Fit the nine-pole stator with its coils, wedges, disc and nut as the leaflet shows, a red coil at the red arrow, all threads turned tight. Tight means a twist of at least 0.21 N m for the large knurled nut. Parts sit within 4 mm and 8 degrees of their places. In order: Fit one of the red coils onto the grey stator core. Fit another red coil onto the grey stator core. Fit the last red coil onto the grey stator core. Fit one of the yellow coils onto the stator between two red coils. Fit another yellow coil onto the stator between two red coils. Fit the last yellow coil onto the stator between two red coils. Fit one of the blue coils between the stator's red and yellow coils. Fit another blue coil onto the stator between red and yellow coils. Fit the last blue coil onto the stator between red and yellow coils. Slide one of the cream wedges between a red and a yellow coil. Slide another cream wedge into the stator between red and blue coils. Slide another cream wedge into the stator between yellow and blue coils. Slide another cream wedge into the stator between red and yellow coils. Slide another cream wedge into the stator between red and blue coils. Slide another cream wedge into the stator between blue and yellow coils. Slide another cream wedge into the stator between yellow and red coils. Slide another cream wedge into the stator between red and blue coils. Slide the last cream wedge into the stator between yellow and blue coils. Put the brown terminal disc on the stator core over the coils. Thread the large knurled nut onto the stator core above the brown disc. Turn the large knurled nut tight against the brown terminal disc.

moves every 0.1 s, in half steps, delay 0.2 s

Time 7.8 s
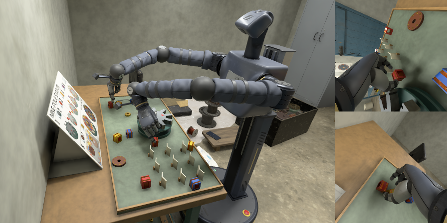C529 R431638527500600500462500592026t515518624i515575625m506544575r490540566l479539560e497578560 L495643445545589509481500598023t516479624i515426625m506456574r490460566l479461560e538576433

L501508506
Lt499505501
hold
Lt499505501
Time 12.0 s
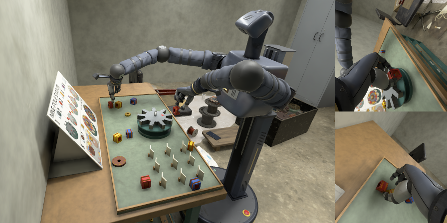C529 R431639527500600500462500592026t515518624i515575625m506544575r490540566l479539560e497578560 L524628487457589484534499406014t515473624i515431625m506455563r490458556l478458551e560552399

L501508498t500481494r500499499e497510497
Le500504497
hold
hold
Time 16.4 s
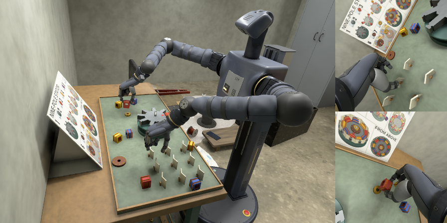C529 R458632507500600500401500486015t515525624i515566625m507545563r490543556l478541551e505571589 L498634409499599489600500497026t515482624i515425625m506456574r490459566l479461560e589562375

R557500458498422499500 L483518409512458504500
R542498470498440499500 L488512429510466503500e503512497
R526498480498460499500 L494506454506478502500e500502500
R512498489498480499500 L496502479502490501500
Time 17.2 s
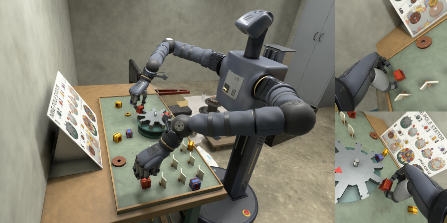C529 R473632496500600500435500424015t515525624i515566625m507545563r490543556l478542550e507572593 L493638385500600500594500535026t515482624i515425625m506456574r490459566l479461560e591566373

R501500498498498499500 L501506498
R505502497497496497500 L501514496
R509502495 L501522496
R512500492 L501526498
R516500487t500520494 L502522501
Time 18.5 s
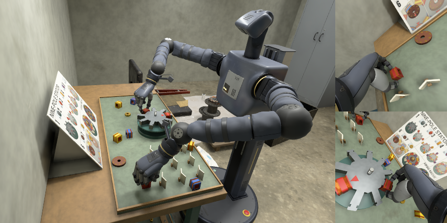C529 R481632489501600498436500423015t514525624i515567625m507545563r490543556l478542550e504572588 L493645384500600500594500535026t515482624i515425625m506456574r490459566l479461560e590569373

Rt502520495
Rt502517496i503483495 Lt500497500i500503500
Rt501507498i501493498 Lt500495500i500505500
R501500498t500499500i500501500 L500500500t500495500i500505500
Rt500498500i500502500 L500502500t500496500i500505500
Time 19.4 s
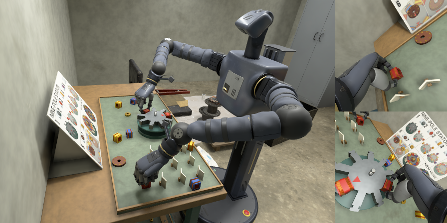C529 R482632488501600498436500423020t514522624i515570625m507545563r490543556l478542550e504572588 L493645384500600500594500535017t515476625i515431626m506456574r490459566l479461560e590569373

R488478508500510500500t501498500m500498507r500498507l501498506 Lt501483496i502517495m500500497r500500497l500500497
R470486525500528500500m500500506r500499504l500499503 Lt502480494i503519494l501500497
R452496544502548501500m500500504r500500504 L500498500t502480495m500500497r500500497l501499497
R436508557502562501500r500500502l500500502 L500486503500502500500i503519494m500500497r500500497
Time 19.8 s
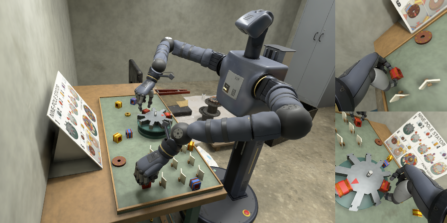C529 R480628490501600498432499427025t515519624i515575625m507543570r490541561l478540555e505570589 L493645384500600500594500535015t515475624i515433625m507456572r490459564l479461557e590569373

R426514564502570501500m500500502r500500502e502500504 L500472510m500500497l500500498
R423520567501574498500r500500502e498500496 L498452534500508500500m500500497r500500497l500500498
R423522567503576500500r500500502l501500502 L497436562500516500500
R422526568503576500500r500499501 L494444590500522500500m500500497r499500497l500499498e488468511
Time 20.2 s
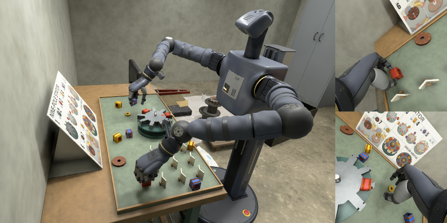C529 R466630502500600499406500466026t515518624i515575625m507543574r490541564l478540558e506570590 L493641386500600500594500534015t515474624i515433625m507456568r491459561l479460555e590567373

R422526568502574501500r500499501 L494468610500526500500e473474517
R425526565502572501500 L492488619500528500500m500500497r500499498l500499498e464482520
R428524560503570500500 L492494619500530500500e456488523
R447520547503554500500 L493500617500530500500e450492527
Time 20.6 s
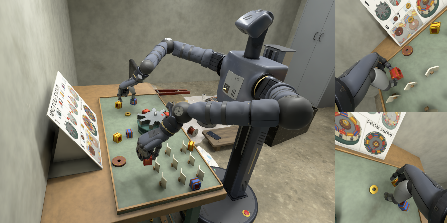C529 R449635517500600499402500521026t515518624i515575625m507543574r490540566l479540559e503573586 L492632406500600500599500517015t515474624i515433625m507456565r490460558l479459552e585561377

R466512529502536501500 L493502617500528500500m500499499r499499499l500499499e447494531
R483506515502518501500 L494500616500528500500e447494534
R495502506 L494500610500526500500e448494535
L495500586503520500500e461494530
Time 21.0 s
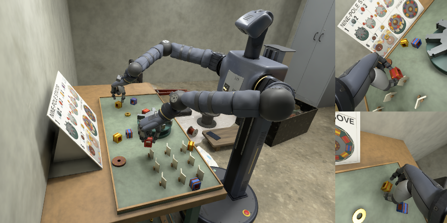C529 R439638526500600500416500554026t515518624i515575625m507543574r490540566l479540559e501575581 L491632432500600499600500495015t515474624i515433625m507456563r490458557l478458551e574559383

R500500500500500500500 L498500557503514500500e472500521
L500500526
L501500508500502500500
L500498500
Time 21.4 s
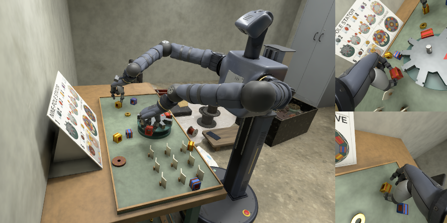C529 R439639527500600500417500555026t515518624i515575625m507543574r490540566l479540559e501575581 L490632448500600500598500482015t515474624i515433625m507455563r490458556l478458551e568559388

hold
hold
hold
R500506500500498500500 L503500503503498500500
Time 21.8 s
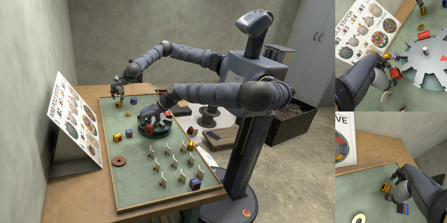C529 R439639527500600500416500555026t515518624i515575625m507543574r490540566l479540559e501575581 L490632449500600500598500482015t515474624i515433625m507455563r490458556l478458551e567559389

R499516502 L503500505504496501500
R499524504 L504500511
R499526502 L503500515
R500520500 L504500521
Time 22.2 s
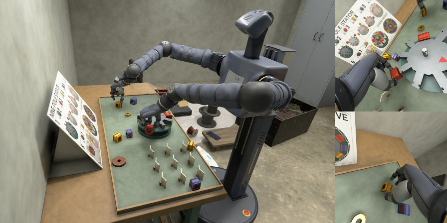C529 R439642527500600500416500554026t515518624i515575625m507543574r490540566l479540559e501576581 L490632450500600502599501483015t515474624i515433625m507455563r490458556l478458551e567559388

R500514500 L504500527
L506500531
L506500531
L504498527
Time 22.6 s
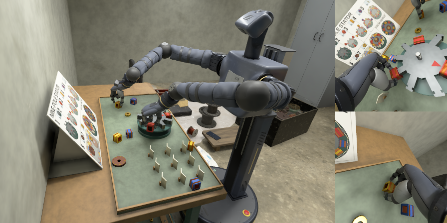C529 R438645527500600500416500554026t515518624i515575625m507543574r490540566l479540559e501577581 L491632455500600502599501483015t515474624i515433625m507455563r490458556l478458551e565559391

L504498521
hold
L502500504
hold
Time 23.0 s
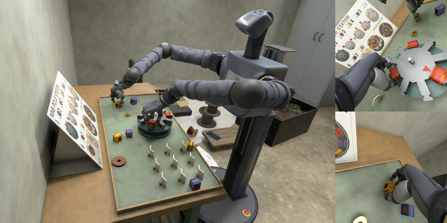C529 R438645527500600500416500554026t515518624i515575625m507543574r490540566l479540559e501577581 L492632459500600502599501483015t515474624i515433625m507455563r490458556l478458551e563559393

hold
Rt500504500i500496500 Lt502485496i502515496r500499499
R500502500t500505500i500495500 L500500503t501495499i501505499r500499500
Ri500495500 Lt500501500i500499500r500501500
Rt500504500i500495500 L500498503t500502500i500498500r500501500
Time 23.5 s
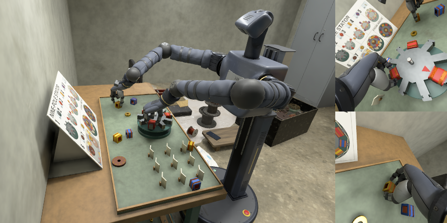C529 R438645527500600500416500554021t515521624i515572625m507543574r490540566l479540559e501577581 L492632460500600502599501483016t515475624i515432625m507455563r490457556l478458551e563559393

Rt500504500i500495500 L502488501t500503500i500497500e503488503
Ri500495500 L502478501t500504500i500496500e506480502
Ri500496499 L504472498500496500500t500505500i500495500m500501505r500501502l501502502
Rt501510498i502489497m500500497r500500498l500500498 L512470494500488500500m500502507r500501506l501502505
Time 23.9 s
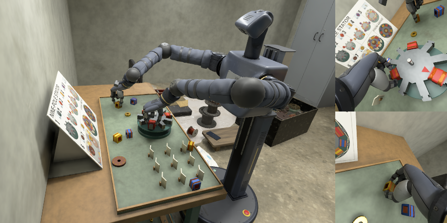C529 R438645527500600500416500554017t515524624i515569626m507543574r490540566l479540559e501578580 L492630460500600502599501483021t515478624i515429625m507455563r490458556l478458550e563557393

Rt502518495i503482494r500500497 L534480486500470500500m500502507r500501505l500501504
R503498500t502520494i503481494m500500497r500500497l500500497 L556492481498452499500m500500506l500501506
R504486498t501521494i502481494m500500497r500500497 L574502475498436499500m500499504r500499504e509478502
R505470491500504500500m500500497r500500497l501501498 L585508471498426499500m500499503l501501504e502478510
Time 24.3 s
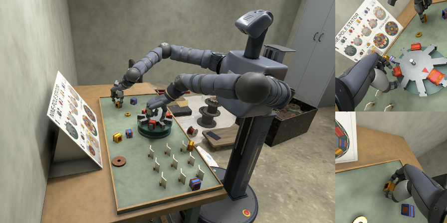C529 R439645527500600500416500554015t515525624i516567625m507543572r490540564l479540557e501578581 L499626457499600502600500504025t515482624i515425625m507457571r490460561l478460556e566554392

R515450471500516500500t502520494m500500497r500500497l501501498 L589518469498420499500r500500502e490488515
R529438449500530500500m500500497r500500497l500501498 L589528469498420499500r500500502e479498519
R540450427500542500500 L588534468498420499500r500501501e474506520
R550470412500550500500m500500497r500501497l500500498 L588536468500422497500e474516520
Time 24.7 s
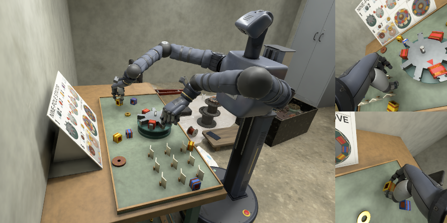C529 R442636521500600500423500564014t515525624i515567625m507543568r490540560l479541554e500574575 L517629451499600501582501558026t515482624i515425625m507457574r490459565l479461560e565551394

R555490406501554498500e490492382 L585536468498424496500e476522514
R555498406501556498500i503480494m500500497l500501498e500480372 L579532471498430496500e478526511
R554498407501556498500m500501498r499501499e513472369 L560524479498448496500
R554496407500554500500e521486375 L538516487498466499500
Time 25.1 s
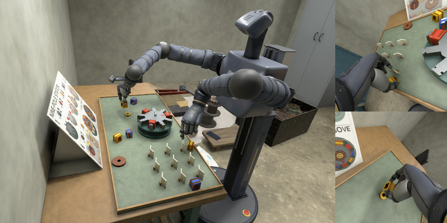C529 R453632502500600500453500588014t515526624i515567625m507543564r490541557l479541552e498571551 L535636444499600500539500592026t515482624i515425625m507457574r490460566l479461560e560555397

R551498410500552500500e525516386 L519510495
R547500420500548500500t501519495m500501499r500501499l500500499e527530396
R535502441500536500500
R522500464500522500500
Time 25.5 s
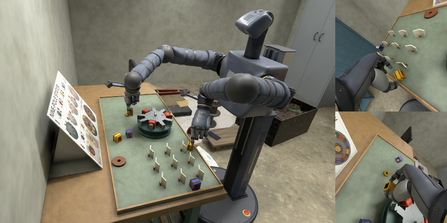C529 R463632482500600500491500600015t515526624i515567625m507545563r490542557l478542551e503572526 L540639442499600500525501597026t515482624i515425625m507457574r490460566l479461560e559557397

R510498485
R504498495498502499500 L499498502500498500500
R500500500
L500500500
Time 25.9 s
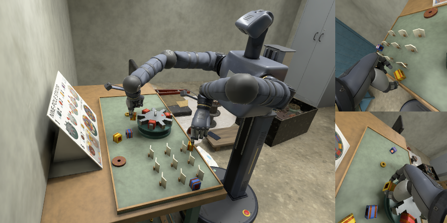C529 R466632477500600500501500600015t515525624i515567625m507545562r490542556l478542551e505574520 L540638442500600500525501597026t515482624i515425625m507457574r490460566l479461560e559557397

hold
hold
hold
L503500500
hold
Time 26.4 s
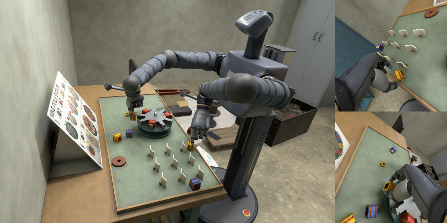C529 R466632477500600500501500600015t515525624i515567625m507545562r490542556l478542551e505574520 L540638442500600500524501597026t515482624i515425625m507457574r490460566l479461560e559557397

hold
hold
R503500503501500498500e502488494 L500508500
R507500503504500495500 L500516500501502498500
R512498502 L501522498
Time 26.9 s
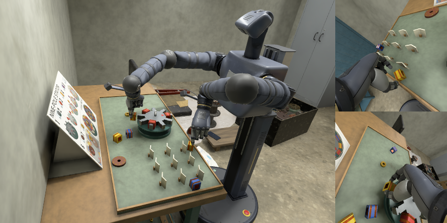C529 R466632477500600500501500600015t515525624i515567625m507545562r490542556l478542551e505573520 L540639442499600500524501597026t515482624i515425625m507457574r490460566l479461560e559558397

R516500500 L501526498500500500500
R521500499 L500522500
R527498501 L500514503
R530498501e498480512 L502506501
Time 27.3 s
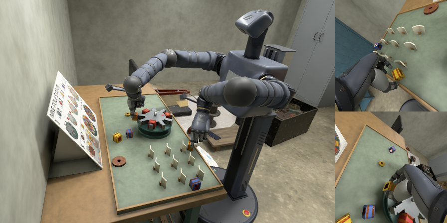C529 R469632477502600501501499600015t515525624i515567625m507545562r490542556l478542551e505572520 L541644442500600500525500597026t515482624i515425625m507457574r490460566l479461560e558561397

R530498501e502470507
R528498500e502476504
R521500499e503482503
R512500502e500492503
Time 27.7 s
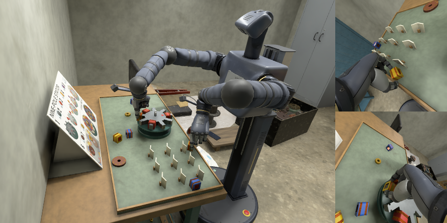C529 R475632478502600501500499600015t515525624i515567625m507545562r490542556l478542551e505567522 L541645442500600500525500597026t515482624i515425625m507457574r490460566l479461560e557562397

hold
hold
hold
hold
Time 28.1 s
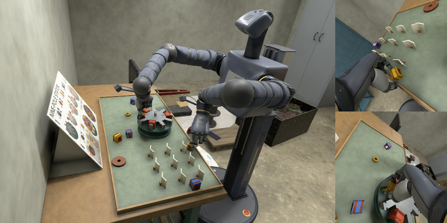C529 R477632478502600501501499600015t515525624i515566625m507545562r490542556l478542551e505566522 L541645442500600500525500597026t515482624i515425625m507457574r490460566l479461560e557562397

hold
Rt500510498i502490498 L500500500t500495500i500505500
R503500500t501500500i500499500
Rt500499500i500501500 Li500505500
R503498500t500497500i500502500 Lt500496500i500505500
R503490500t500497500i500503500 Lt500496500i500505500
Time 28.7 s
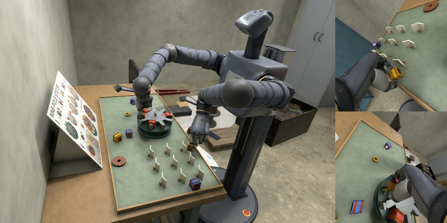C529 R478632478502600501501499600017t516524624i515568626m507545562r490542556l478542551e505566522 L540645442500600500525500597020t515478624i515429625m507457574r490460566l479461560e557562397

R501480498500498500500t500496500i500504500e507478498 Lt500496500i500502500
R495474496500488500500t500498500e511466496 Li500504499
R492474491500476500500m500499505r500500503l501498504e509472495 Lt501489498i502512497m500500498r500499498l500499498
R484484482500452500500m500498507r500499504l500499503e508476496 L500502500t502482495i503519494m500500497r500500497l501500497
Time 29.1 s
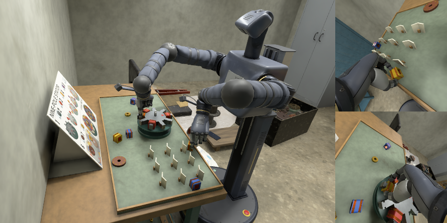C529 R478629477502600501499499600023t515520624i515572626m507545562r490542556l478542551e506563522 L540645442500600500525500597017t515476625i515431626m507457574r490460566l479461560e558562397

R476496473499430502500m499499508r500498507l501498506 L500500500t502481494i503519494m500500497r500500497l501500497
R472500467499418502500m499500506r500500504l500499503 L500486500t502480494i503520494m500500497r500500497l501500497
R471504466499412502500m500500505r500500504l500500503e494486523 L500470500m500500497r500500497
R471508466499410502500m500500502r500500502l500500502e488494534 L499450502500502500500i502520494m500500497r500500497l500500498
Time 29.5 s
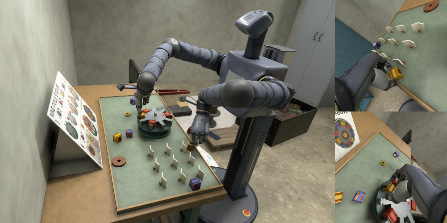C529 R474627473501600502459499591023t515520624i515573626m506543570r490541562l478540556e507558522 L541645442500600500525500597015t515474624i516433625m507456571r490460563l479461557e558561397

R471514466497410500500m500500502r500500502e486496537 L492438504500506500500m500500497r500500497l500500498
R469518465497410500500r500500502 L470450509500522500500
R469520465497408500500r500499501l501500501 L446470516500540500500m500500497r500499498l500499498
R469522465497408500500r500499501 L424488524500556500500e503488503
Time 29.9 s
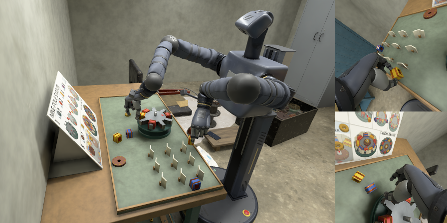C529 R467629465500600502411500546023t515520624i515573626m506543574r490541565l478539558e505557529 L539634443500600500529500596015t515474624i515433625m507456567r490460559l479461554e562554396

R469522465497410500500 L409496527500568500500e503492503
R471522466497410500500 L406500527500570500500m500499498r500499499l500499499
R471520466496410499500 L413500525500566503500
R471518469496418499500 L437502518500548503500
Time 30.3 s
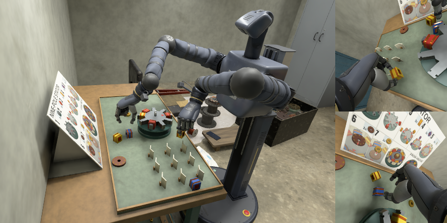C529 R461634458500600502402500480023t515520624i515573626m506543574r490540566l479539559e501561538 L522632448501600500567500575015t515474624i515433625m507456564r490459558l479460552e562553396

R473516473497428500500 L460502511502530501500r499499499l500499499
R478514480497442500500 L479500507502516501500
R484510485497458500500
R492504491497476500500
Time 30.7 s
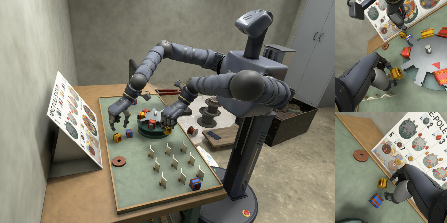C529 R455638451500600501429501429023t515520624i515573626m506543574r490540566l479539559e499571542 L510632451501600500586500550015t515474624i515433625m507455563r490458556l478458551e562555395

hold
R500500500
hold
hold
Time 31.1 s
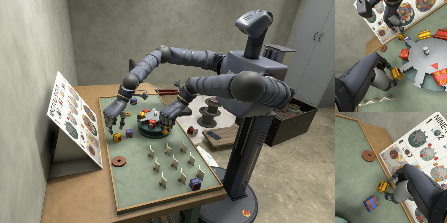C529 R453638449500600500441499419023t515520624i515573626m506543574r490540566l479539559e498574542 L510632451500600500587500549015t515474624i515433625m507455563r490458556l478458551e563555395

hold
R500508500t500498500i500502500 L499500504500504503500
R500516500501498498500 L499500507501504506500
R500522500 L497500510502502504500
